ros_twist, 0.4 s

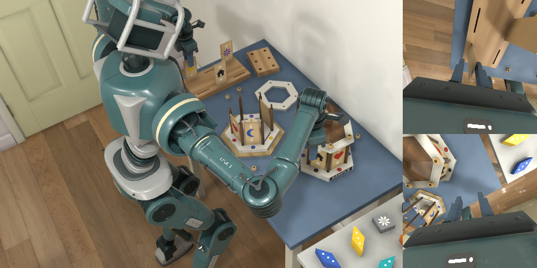R 341 -412 243, 0 0 -100, -42 -91 0, 36. L 339 304 117, -1 0 -100, -7 -100 0, 26. Base. Camera -323 -1111 1413, 28 61 -74, 84 -53 -12

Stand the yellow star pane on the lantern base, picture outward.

right_twist: {linear: {x: 0.000, y: 0.000, z: 0.000}, angular: {x: 0.00, y: 0.00, z: 0.00}}
right_gripper: {position: 0.036}
left_twist: {linear: {x: -0.001, y: 0.000, z: -0.011}, angular: {x: 0.00, y: 0.00, z: 0.00}}
left_gripper: {position: 0.026}
cmd_vel: {linear: {x: 0.000, y: 0.000}, angular: {z: 0.000}}
